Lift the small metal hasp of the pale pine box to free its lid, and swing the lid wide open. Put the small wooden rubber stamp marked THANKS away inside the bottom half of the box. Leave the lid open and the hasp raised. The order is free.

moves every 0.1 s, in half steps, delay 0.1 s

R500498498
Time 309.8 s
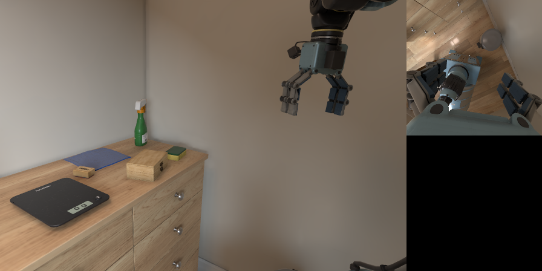C517 R569524392500600500596500528120

R496500502500498500500
R488504508500494500500
R471512519502488502500
R449520534502482504500
R434526546502476504500
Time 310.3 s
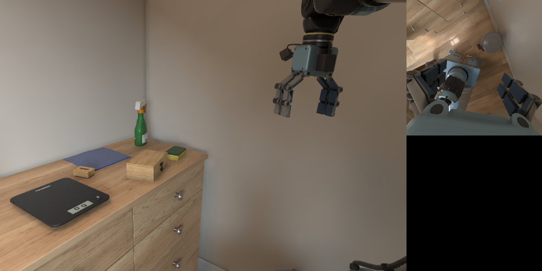C517 R564526395500600501594500534120

R424532555504472504500
R418534559504470504500
R416532559504468506500
R416532559504468506500
R418534557504470506500
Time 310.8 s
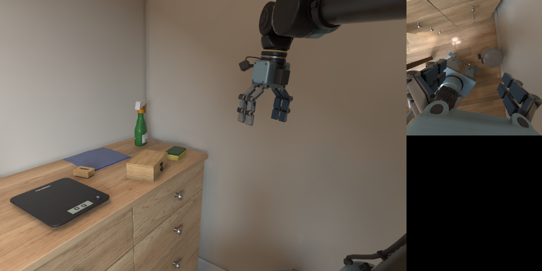C517 R544535409497600502583501556120

R416534559504470506500
R416534559504470506500
R418536559504470506500
R418538557504470506500
R420542557504470506500
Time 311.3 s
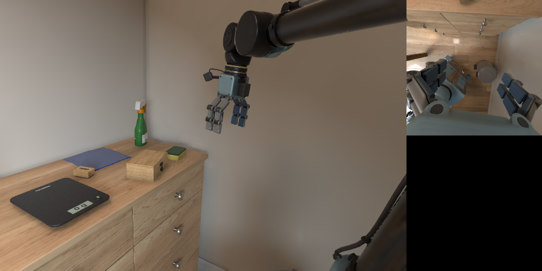C517 R519546427492600504561502579120

R420544557502472504500
R422546557502472504500
R422550557504474506500
R426554553504474506500
R428558553504476504500
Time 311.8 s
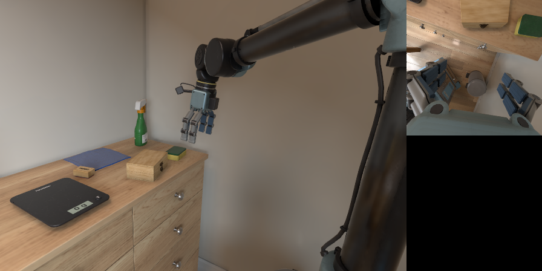C517 R497560443488599504538501592120

R430558549504478504500
R436558546502480504500
R449550536502482504500
R465534525502488502500
R482516513
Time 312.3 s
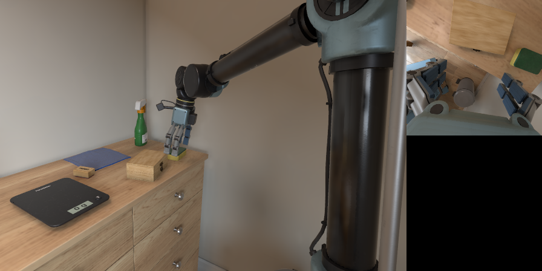C517 R481575455485599503519500598120

R494504504
R500498498
hold
R500498498500498500500
hold
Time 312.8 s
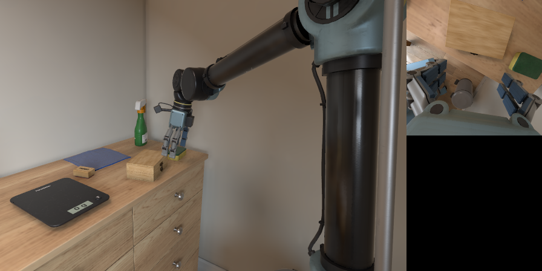C517 R479577456485599503519500598120

R500500498500500500460
R498512496500500502460
R496526494500500502460
R492544494502500502460
R488554492502498502460
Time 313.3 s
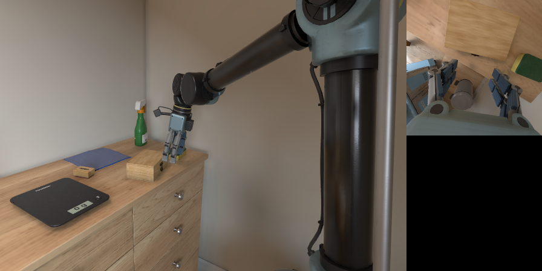C517 R478581456484599503518500598073

R488550494500498502466
R488538496
R488524500
R488514500
R488504500
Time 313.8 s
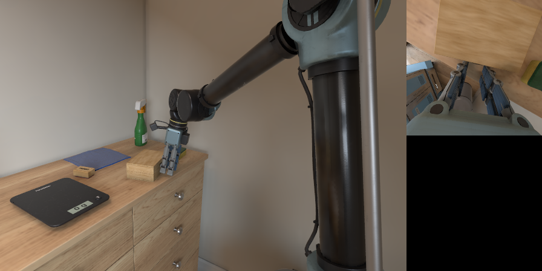C517 R475593455483598503517500599036

R490500500
R494498500
hold
R500496498500500500490
R500496498500500500492
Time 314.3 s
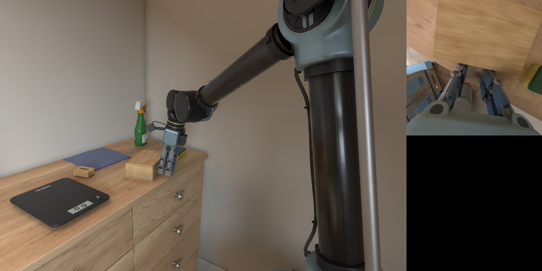C517 R473594456483598503517500599036

R500498498
R500498498
R500498498500500500482
hold
hold
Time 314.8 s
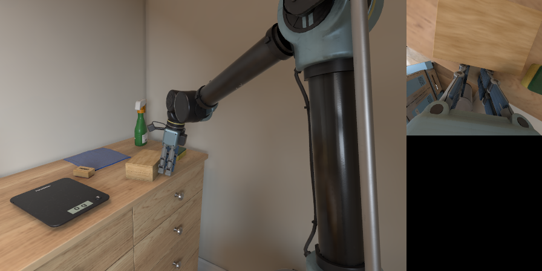C517 R473594456483599503517500599021

hold
R500496498500500498500
R500494498500500490496
R502494498497500480500
R502492500495500472500
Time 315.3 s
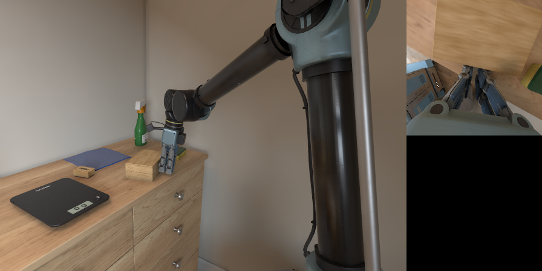C517 R473593456488599502517500599013

R502490500495500466500
R502490498493500464500
R502488498493500462500
R502488498495500464500
R502488498495502468500
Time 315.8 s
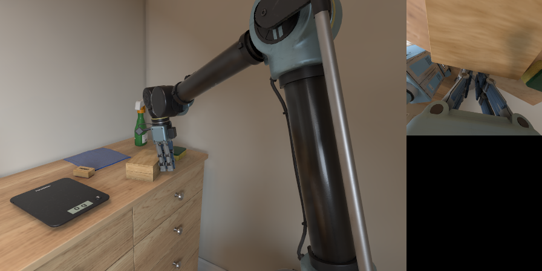C517 R473591456520598497517500599013

R502490498495502478500
R502496498498500488510
R502498498500500494508
hold
hold
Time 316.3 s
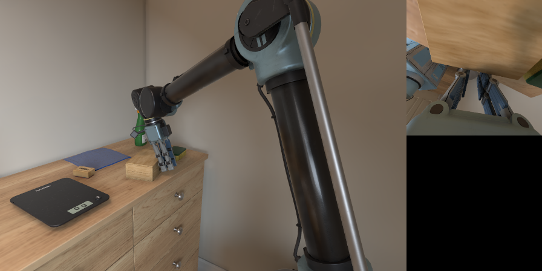C517 R474590456533594494518500598021

R500498498500500504500
R502500498503500516500
R504502498505500530500
R504502496507500536500
R504502498507500538500
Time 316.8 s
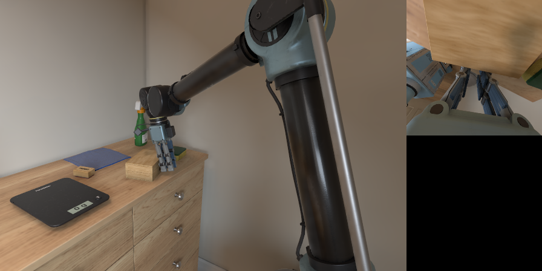C517 R474591455523597496518500598021

R502502498507500540500
R504502498507500540500
R504502498507500540500
R504502498507500536500
R504502498507500528500
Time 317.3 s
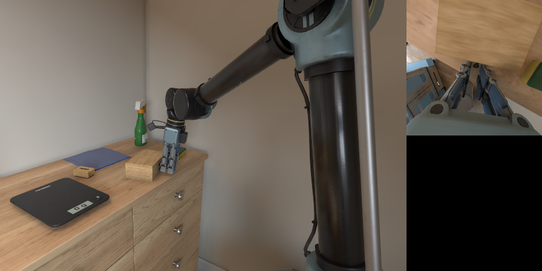C517 R475592455484599503518500598021

R504500498505500518500
hold
R500496498500500502500
R500496498500500500491
hold
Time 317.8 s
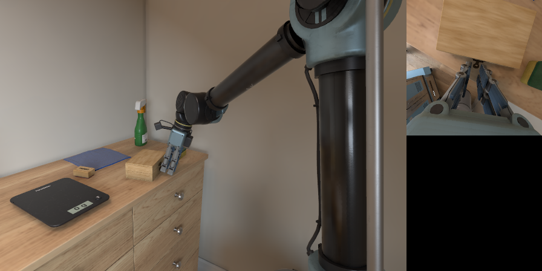C517 R475593455473596505518500598021

hold
hold
hold
hold
hold
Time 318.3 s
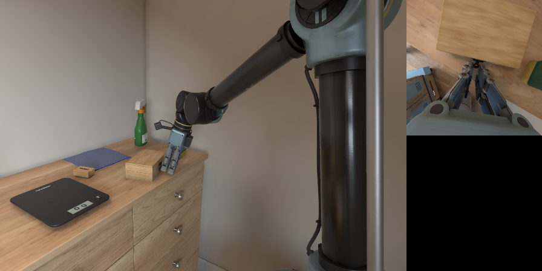C517 R475593455473596505518500598014

hold
R500496496
hold
hold
hold
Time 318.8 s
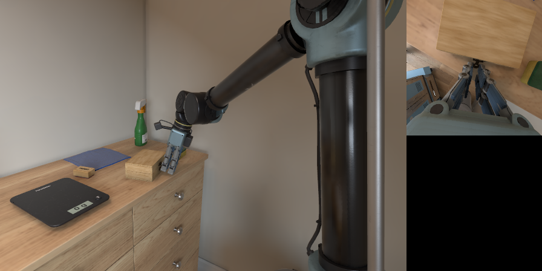C517 R475593455473596505518500598014

R502496498498500492500
R502492498495500480500
R502490500495500470500
R500488500495500466500
R500486500495500464500
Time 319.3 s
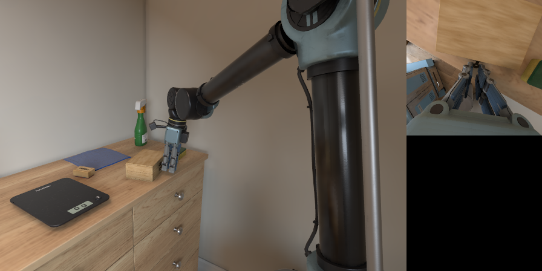C517 R475592455486599502518500598014

R498486498493500462500
R498486498493500462500
R496486498493500462500
R496488498495500468500
R496492500495500476500
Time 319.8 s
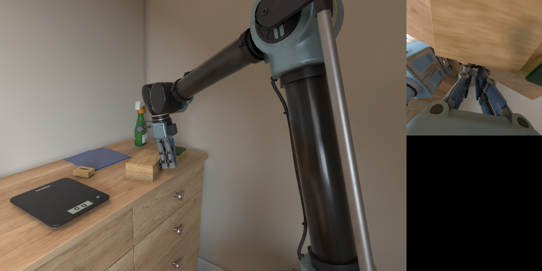C517 R475588455523597496518500598014

R498494498497500484500
R500496498500500492508
R500496498500500496500
hold
hold
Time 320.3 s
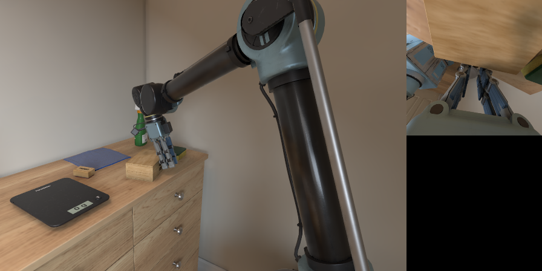C517 R474588455534594494518500598022

R500498498500500504500
R502500498503500514500
R504500498505500526500
R506500496505500534500
R506502498507500538500
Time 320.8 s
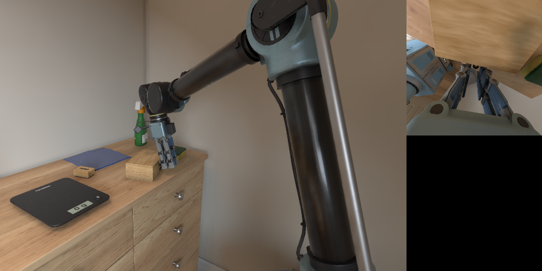C517 R475588455521598496518500598022

R504502498507500540500
R504502498507500540500
R504502498507500538500
R504502496507500538500
R502502498507500540500
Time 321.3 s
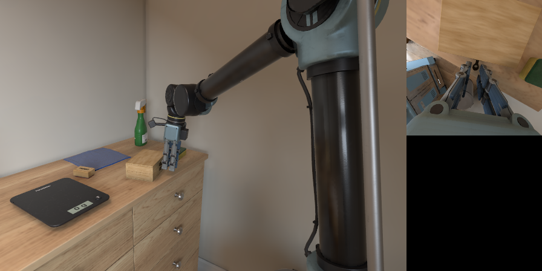C517 R476590455486599502518500598022

R502500498507500540500
R500500498507500538500
R500500498507500538500
R500500498507500538500
R502500498507500538500
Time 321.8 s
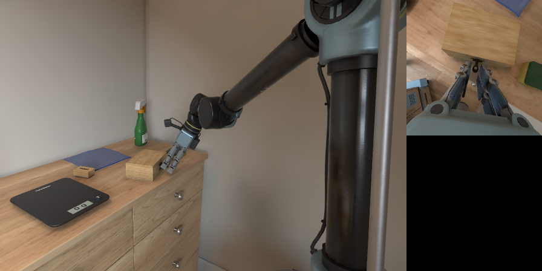C517 R476590455454589508517500598022

R500500498507500538500
R498496498507500538500
R496492498507500538500
R496488500507500538500
R494488500505500538500
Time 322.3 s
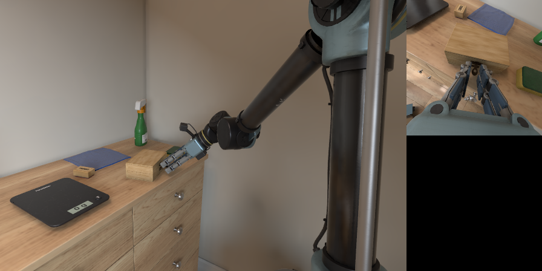C517 R475590455426566513518500598022

R492488500505500538500
R492490498505500530500
R496494498505500518500
R498496498502498508500
hold
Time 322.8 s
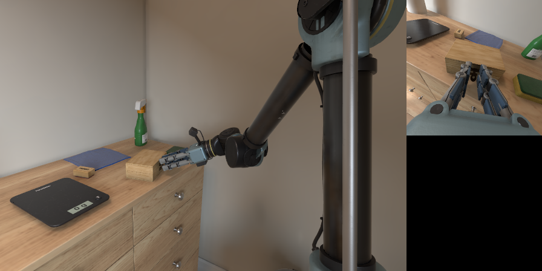C517 R473588455410541516518500598022

hold
R500498498500500500491
hold
hold
hold
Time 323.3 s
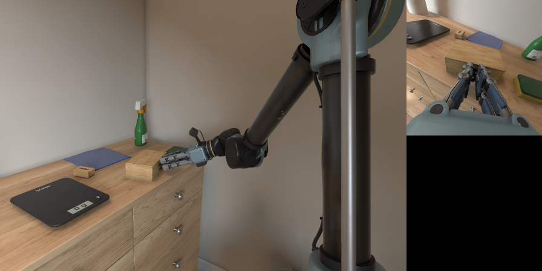C517 R473588455410541516517500598014

hold
hold
R502498500500500500505
hold
hold
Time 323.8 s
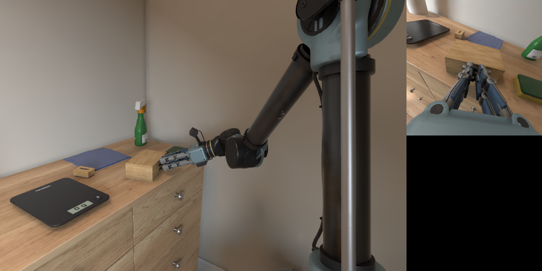C517 R474588456410541516517500598019

R500496498
R500496498500500500495
hold
hold
hold
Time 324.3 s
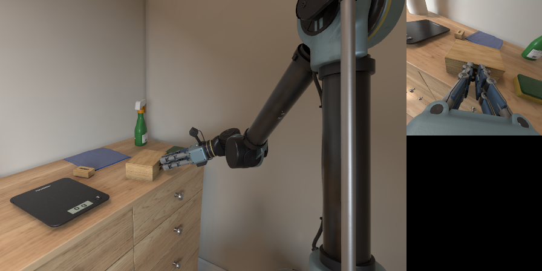C517 R474588455410541516517500598014

hold
hold
R500498498500500500505
hold
hold
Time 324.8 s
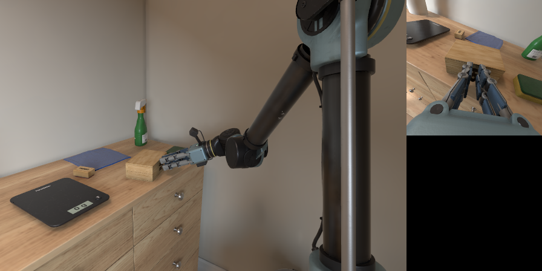C517 R473588455410541516517500598019

hold
R500496498500500500494
hold
hold
hold
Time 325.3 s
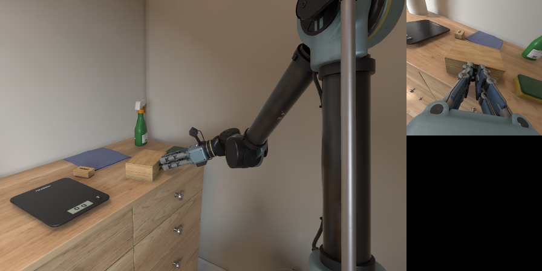C517 R473588455410541516517500598014

hold
hold
R500490498
R500480500
R498468500
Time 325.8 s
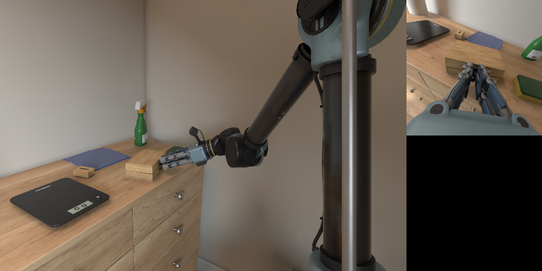C517 R473587455410541516517500598014

R496460498
R490452498
R484448501
R478444503
R474444505
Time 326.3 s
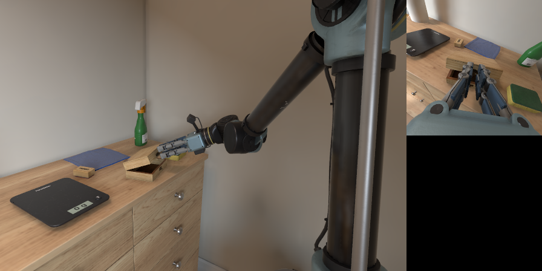C517 R470576456410541515517500599014

R466448505
R460452505
R458458506
R456462506
R452468508
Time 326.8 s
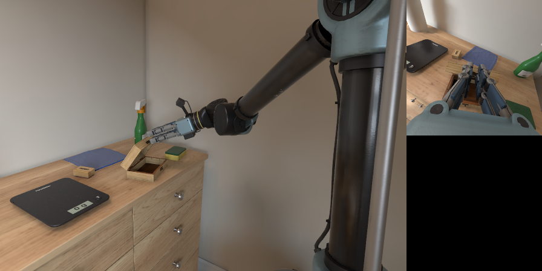C517 R460563458410541516517500599014

R450474508
R448480508
R448484508
R448490508
R448496508
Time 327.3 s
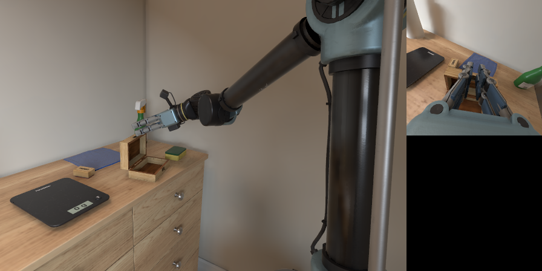C517 R446558461410541516517500599014

R452500506
R454504506500502500500
R454508506497502486500
R454510508497500472500
R456512508495500466500
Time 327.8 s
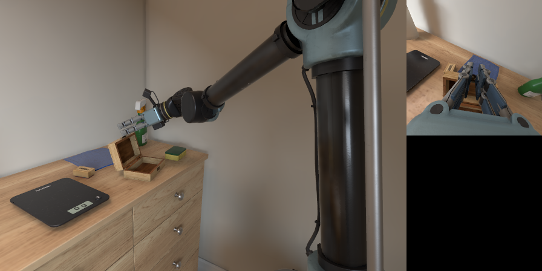C517 R432560463414548516518500598014

R458516506493500464500
R460518505493500464500
R462520505495500464500
R462524505495500464500
R462526505495500464500
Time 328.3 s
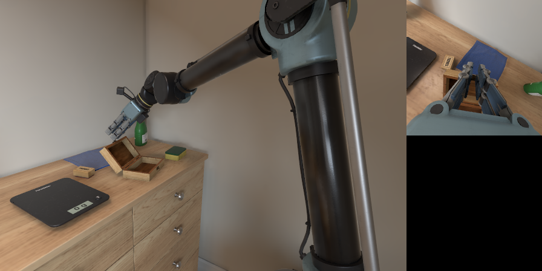C517 R422565465432573512518500598014

R466530505493500464500
R470532503493500464500
R472534503495500464500
R474532503495500462500
R478534503493500462500
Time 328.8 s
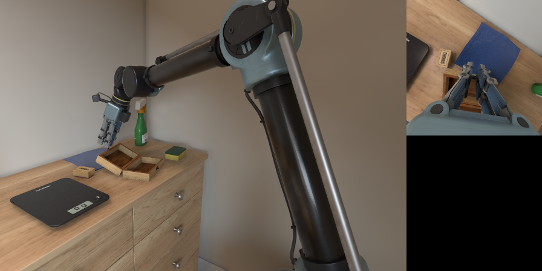C517 R412575467465593507518500598014

R480534501493500464500
R484532501493500464500
R488526500495500466500
R494516500497500480500
hold
